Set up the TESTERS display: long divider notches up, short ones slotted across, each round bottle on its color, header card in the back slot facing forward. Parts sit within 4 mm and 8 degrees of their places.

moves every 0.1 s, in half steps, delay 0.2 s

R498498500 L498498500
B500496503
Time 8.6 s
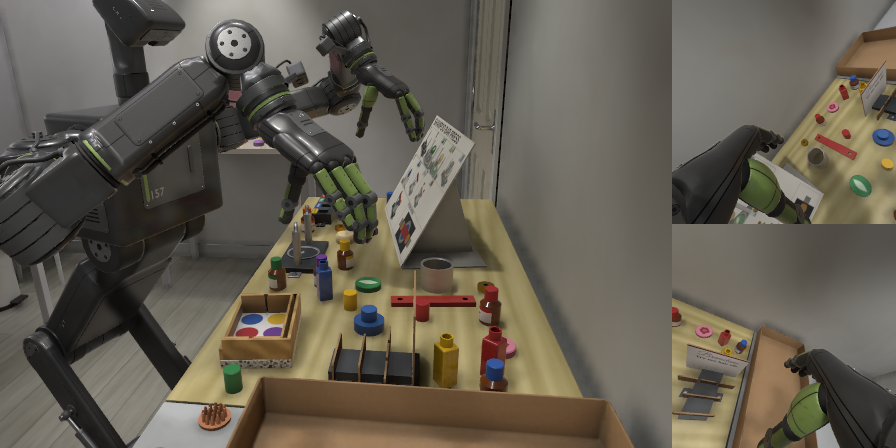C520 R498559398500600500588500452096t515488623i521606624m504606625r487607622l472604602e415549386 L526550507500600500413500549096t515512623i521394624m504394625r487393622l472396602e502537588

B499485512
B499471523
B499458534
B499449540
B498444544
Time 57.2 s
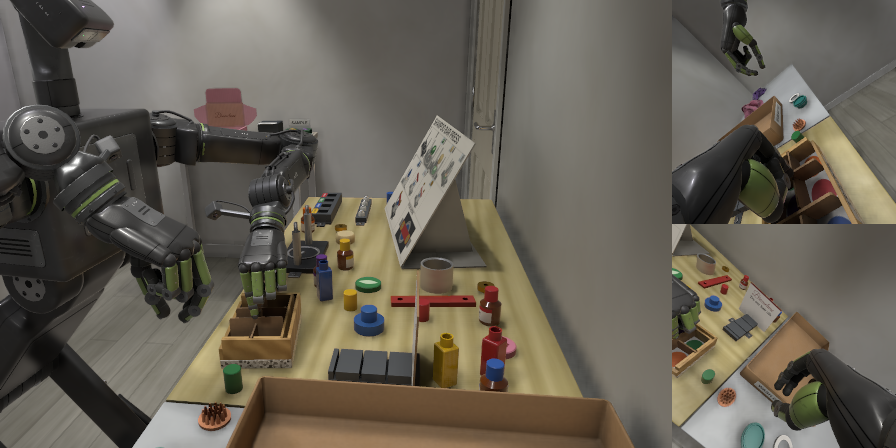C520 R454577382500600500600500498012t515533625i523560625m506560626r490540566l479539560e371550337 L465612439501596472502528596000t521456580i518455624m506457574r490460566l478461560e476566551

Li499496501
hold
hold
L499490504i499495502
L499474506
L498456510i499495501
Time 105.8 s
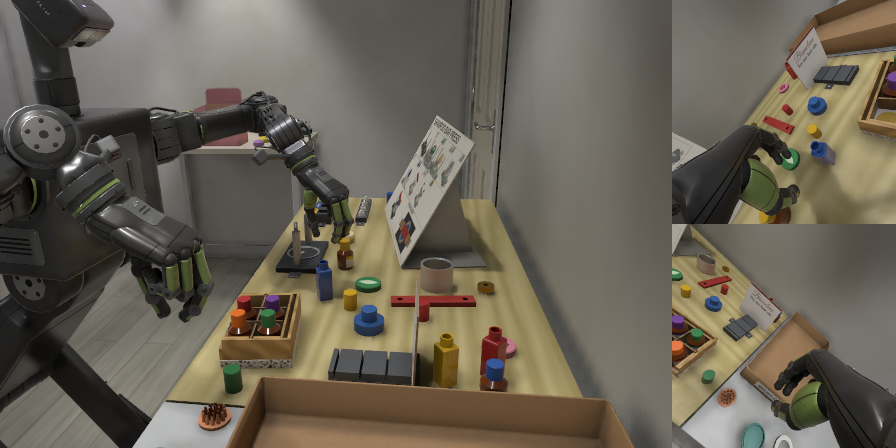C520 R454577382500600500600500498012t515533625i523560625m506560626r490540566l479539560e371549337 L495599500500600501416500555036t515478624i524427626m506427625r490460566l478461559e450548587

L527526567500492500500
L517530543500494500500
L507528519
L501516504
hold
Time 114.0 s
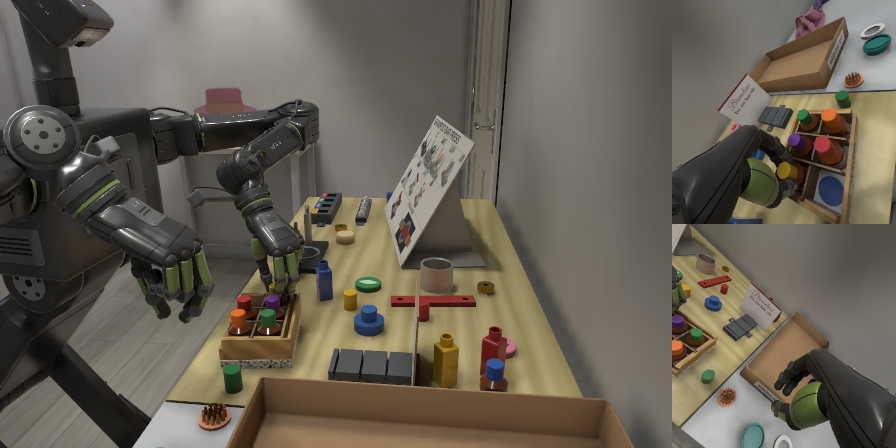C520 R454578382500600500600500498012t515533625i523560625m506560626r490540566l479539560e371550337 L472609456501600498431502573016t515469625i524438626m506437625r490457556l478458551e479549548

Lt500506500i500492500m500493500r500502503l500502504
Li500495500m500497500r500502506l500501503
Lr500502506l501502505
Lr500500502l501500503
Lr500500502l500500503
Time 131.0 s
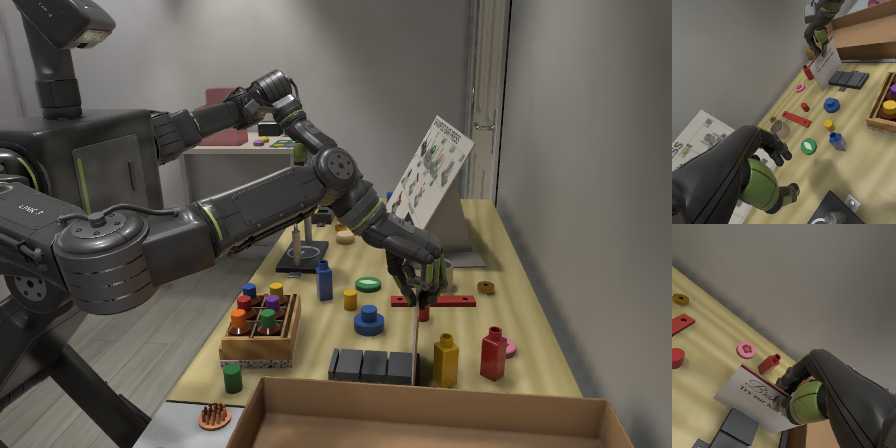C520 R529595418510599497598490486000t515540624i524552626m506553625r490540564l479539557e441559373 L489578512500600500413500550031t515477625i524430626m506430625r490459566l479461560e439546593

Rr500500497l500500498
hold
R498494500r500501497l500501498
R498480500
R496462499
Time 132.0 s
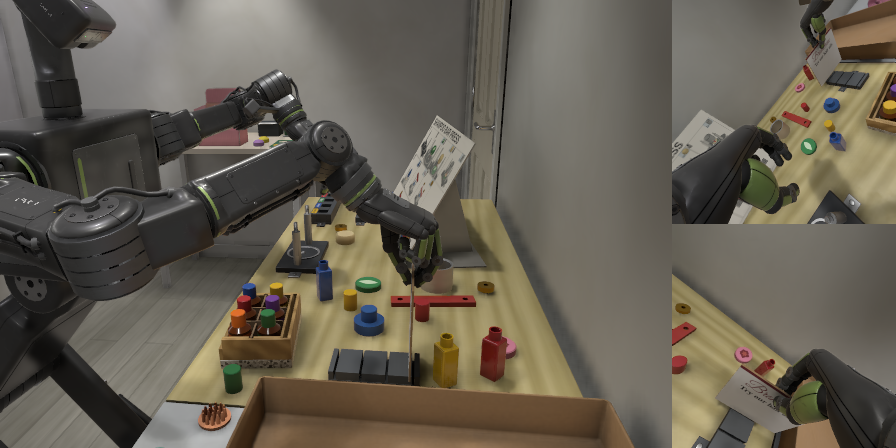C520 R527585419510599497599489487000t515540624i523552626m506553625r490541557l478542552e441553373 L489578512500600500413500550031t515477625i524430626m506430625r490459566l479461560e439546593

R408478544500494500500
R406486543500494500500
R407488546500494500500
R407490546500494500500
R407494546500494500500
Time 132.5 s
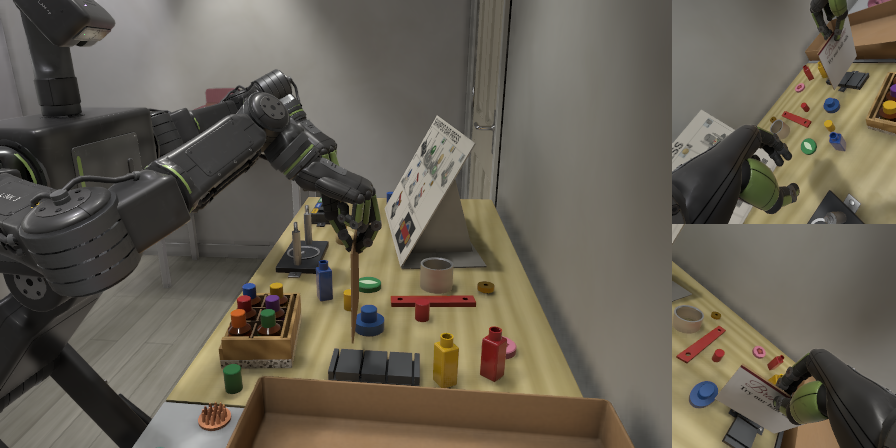C520 R505577430512599498599488492000t515540624i523552626m506553625r490542556l478542551e437551368 L489578512500600500413500550031t515477625i524430626m506430625r490459566l479461560e439545593

R414502541500494500500
R425510536500494500500
R451520524
R476522512
R489516502
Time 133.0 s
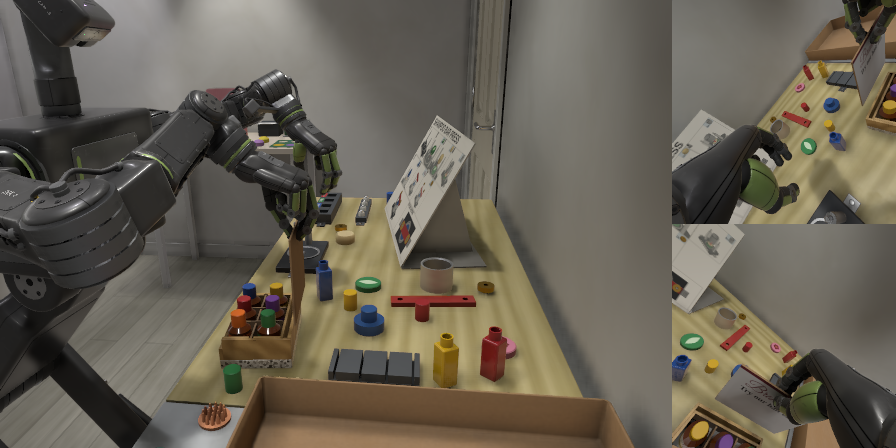C520 R482577442514599498599486497000t515540624i523552626m506553625r490542556l478542551e438549369 L489578512500600500413500550031t515477625i524430626m506430625r490459566l479461560e439545593

hold
hold
hold
R498498500502500500500
R498504500504500501500
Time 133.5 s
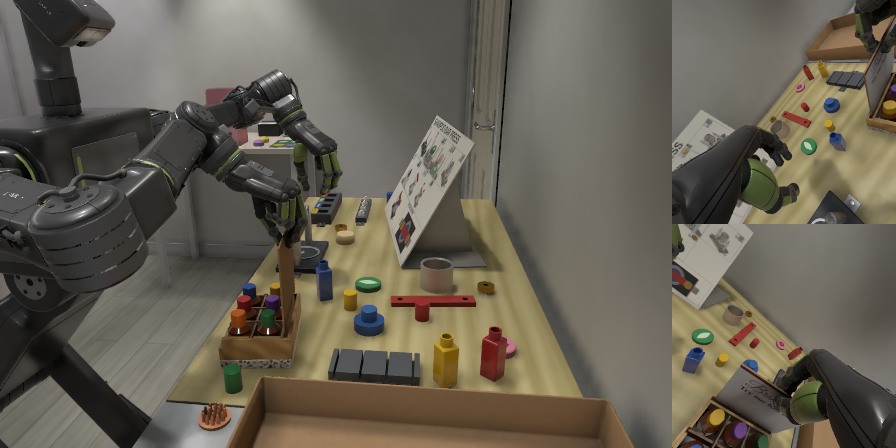C520 R479580444513599498599487497000t515540624i523552626m506553625r490542556l478542551e439551370 L489578512500600500413500550031t515477625i524430626m506430625r490459566l479461560e439545593

R498510498504500501500
R498510498
R498510500502500498500
R498510500
R498510500
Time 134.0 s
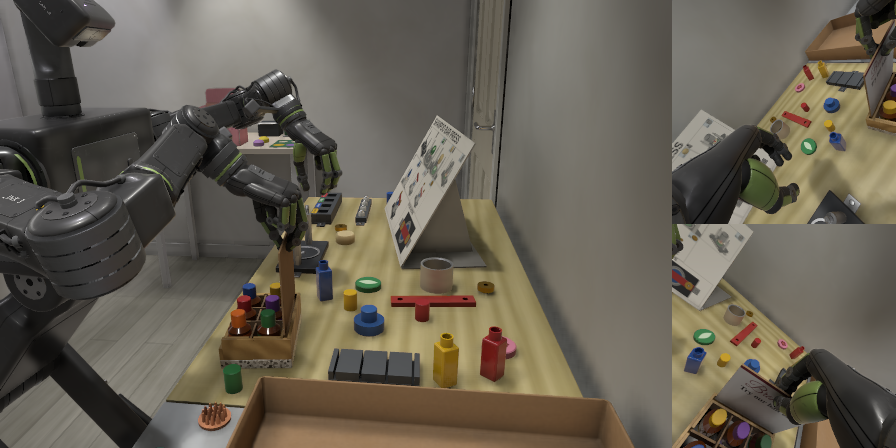C520 R480582444513599501599487497000t515540624i523552626m506553625r490542556l478542551e438552369 L489578512500600500413500550031t515477625i524430626m506430625r490459566l479461560e439545593

R498508498t501517493i498490496m500493497r500501500
R498508498
R496510497
R496510499
R498510500
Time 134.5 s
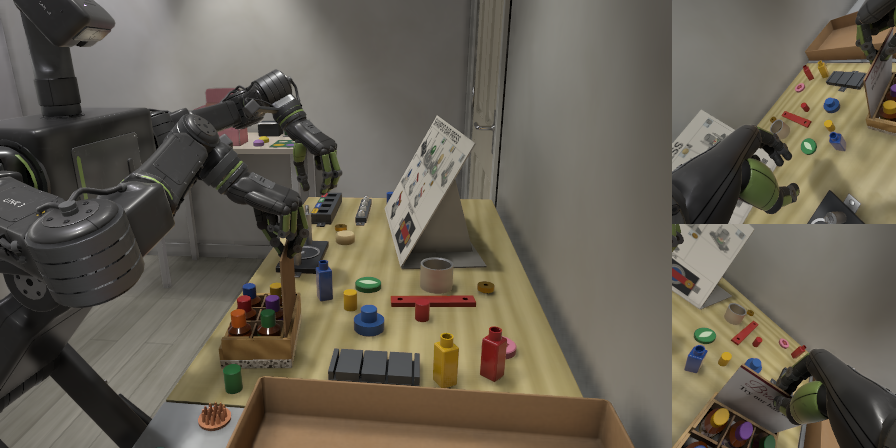C520 R480585444513599501599487497000t515540624i524552626m506553625r490543556l478542551e438554369 L489578512500600500413500550031t515477625i524430626m506430625r490459566l479461560e439545593

R498510500
R498510500
R496508499
R496508497
R498510498
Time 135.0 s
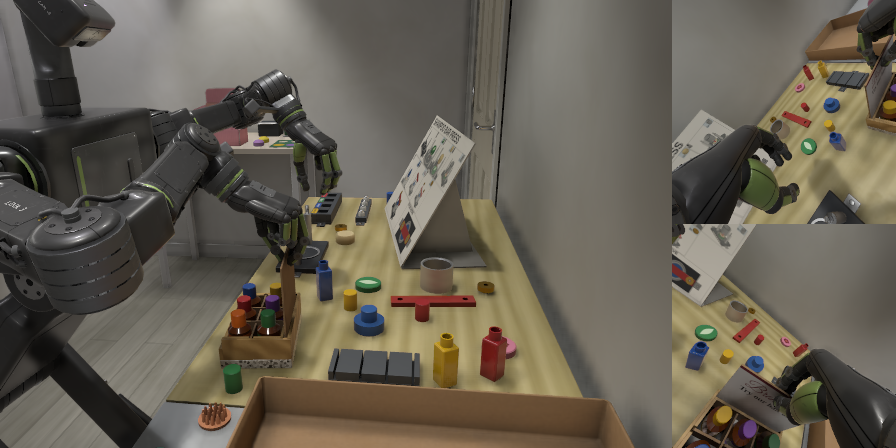C520 R480588444513599501599487497000t515540624i524552626m506553625r490543556l478542551e438556369 L489578512500600500413500550031t515477625i524430626m506430625r490459566l479461560e439545593

R498510498
R498510500e500514500
R496508499t501511496i499494498m499496498
Rt500502500i500499500m500499500
Rt500498500i500502500m500502500
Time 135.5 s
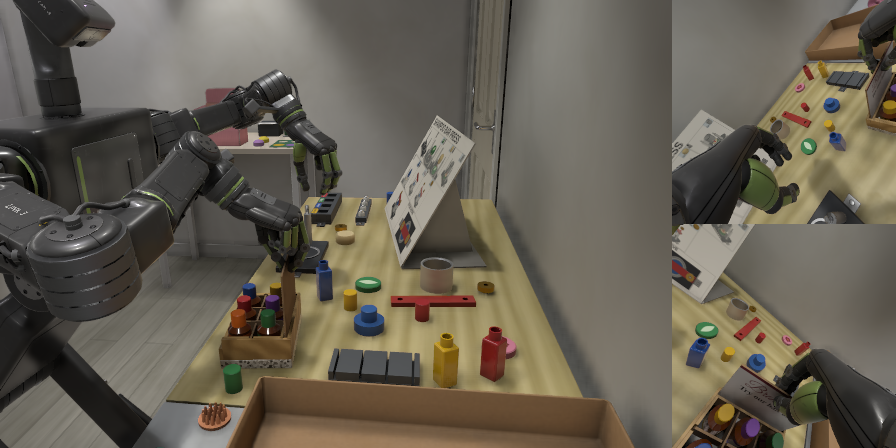C520 R480591444513599501599487497000t515540624i524552626m506553625r490543556l478542551e437558368 L489578512500600500413500550031t515477625i524430626m506430625r490459566l479461560e439545593

R498500498t500497500i500506501m500504500
Rt500494500i500506499m500507500r500499501l500499501
Rt500494500i499507499m500506500r500500503
Rt500498500i499504499r500499504l500499504
Rm500501500l501499503
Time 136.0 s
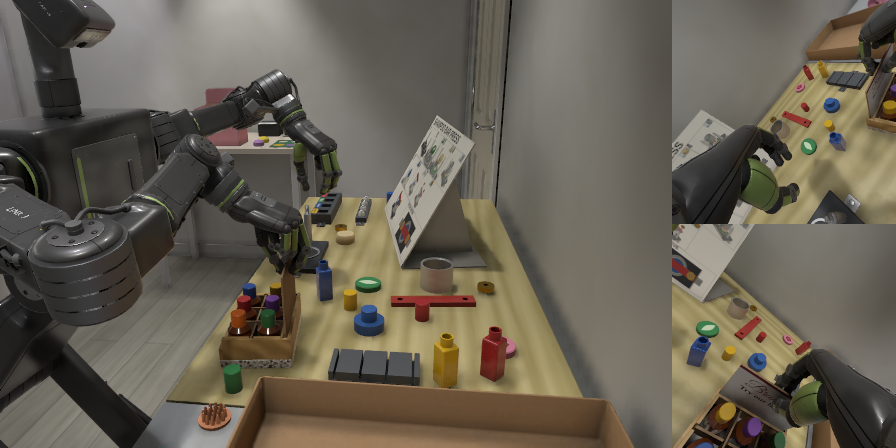C520 R480592444513599501599487497007t515536624i524557626m506557625r490543556l478541551e437559368 L489578512500600500413500550031t515477625i524430626m506430625r490459566l479461560e439546593

Rr500497504l501499506
Ri500499500r500498504l501499504
Rl500500503
Rr500500502l500500502
Rr500500502
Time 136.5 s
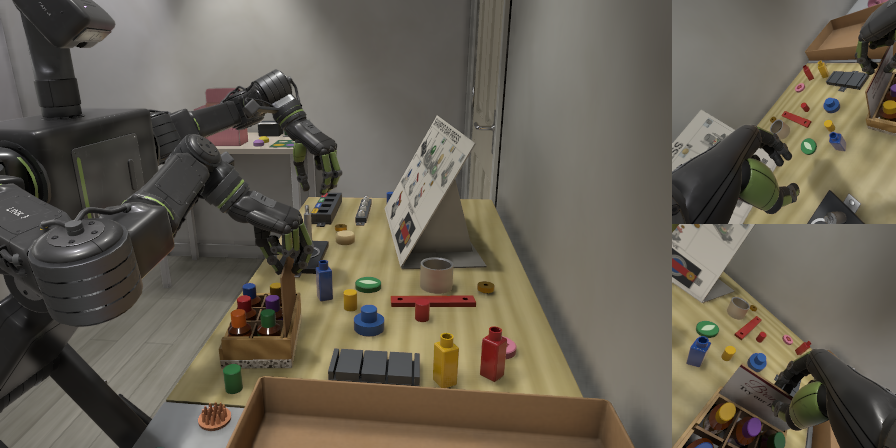C520 R480592444513599501599487497012t515533624i523561625m506561625r490540562l478539557e437559368 L489578512500600500413500550031t515477625i524430626m506430625r490459566l479461560e439546593

Rl501500501
R498492500
R498476500
R497454495t500491500i500510500m500509500
R492434485t500486500i500514500m500514500
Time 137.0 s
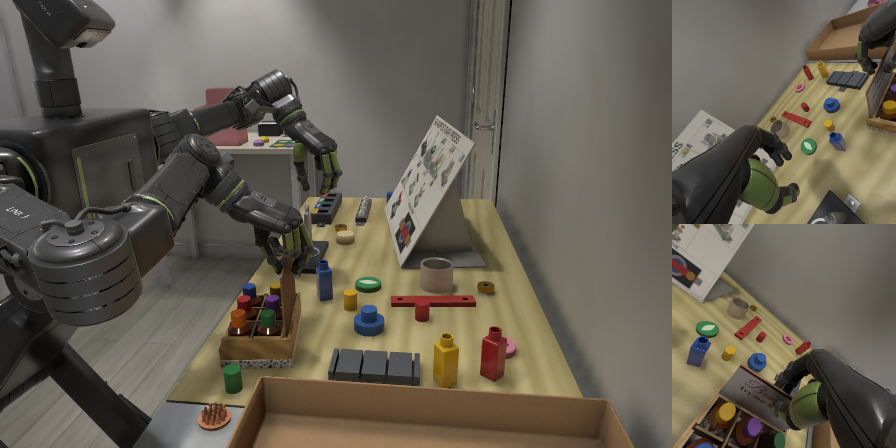C520 R480592444513599501599487497012t515533624i523560625m506561625r490540565l478539559e437559368 L489578512500600500413500550031t515477625i524430626m506430625r490459566l479461560e439546593

R487428466i500512500
R480442438
R475460419
R476472413
R478478425
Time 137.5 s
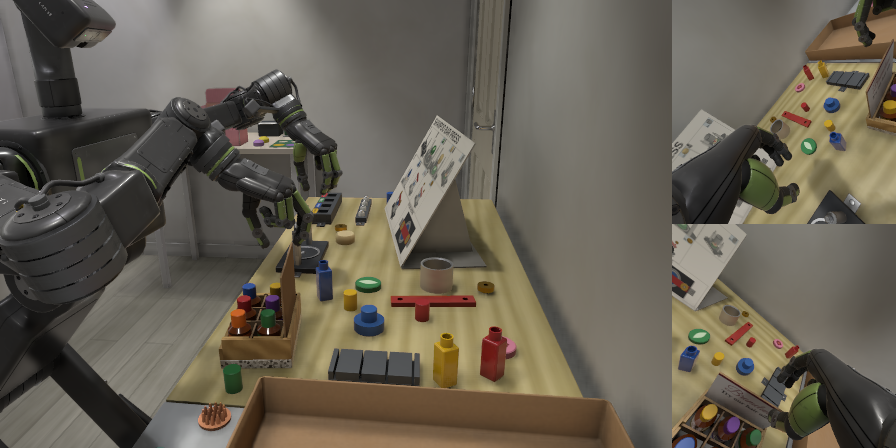C520 R478577437513599501599487497039t515520624i524574626m506574625r490540565l479539559e433551363 L489578512500600500413500550031t515477625i524430626m506430625r490459566l479461560e439545593

R482486448
R491490470
R496496487
hold
R498498500
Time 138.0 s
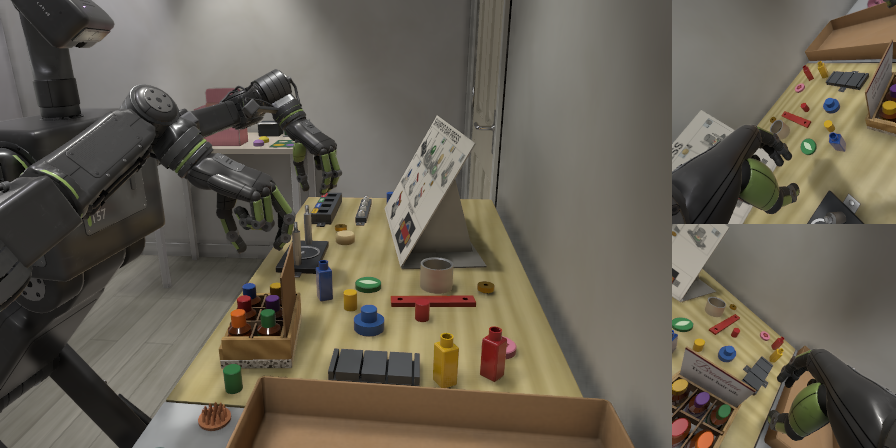C520 R473572420513599501599487497040t515519624i524574626m506574625r490540565l479539559e418550350 L489577511500600500413500550031t515477625i524430626m506430625r490459566l479461560e439546593

hold
hold
hold
hold
hold
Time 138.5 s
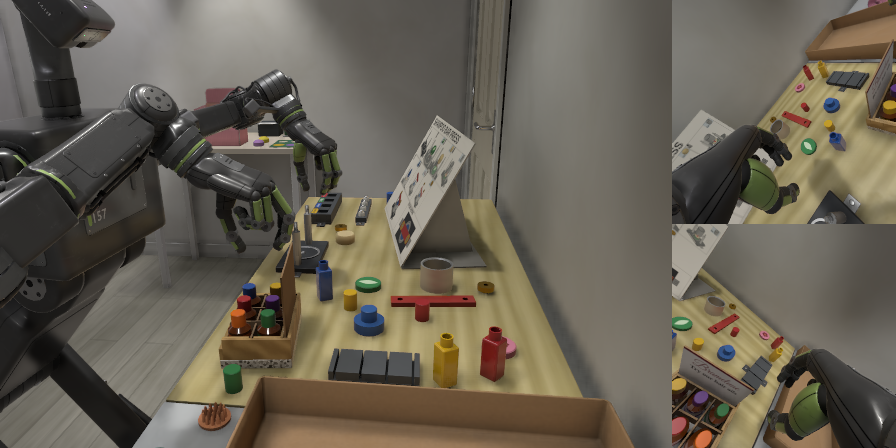C520 R473572420513599501599487497040t515519624i524574626m506574625r490540565l479539559e418550350 L489578512500600500413500550031t515477625i524430626m506430625r490459566l479461560e439546593

hold
hold
hold
hold
hold
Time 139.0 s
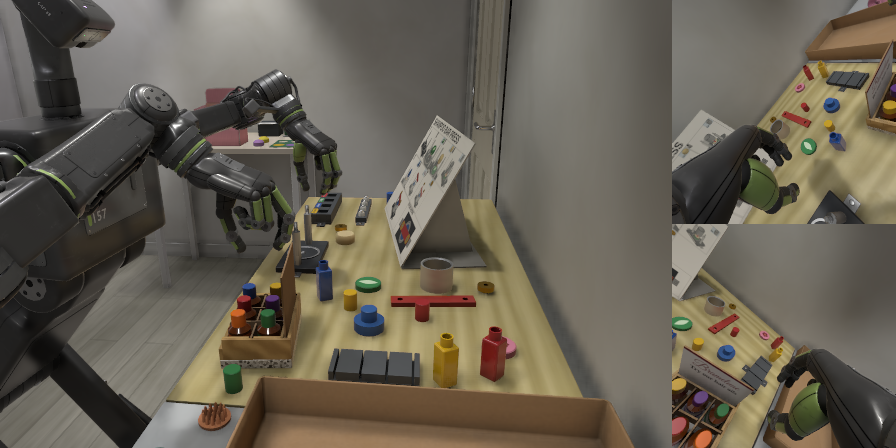C520 R473572420513599501599487497040t515519624i524574626m506574625r490540565l479539559e418550350 L489578512500600500413500550031t515477625i524430626m506430625r490459566l479461560e439546593

done
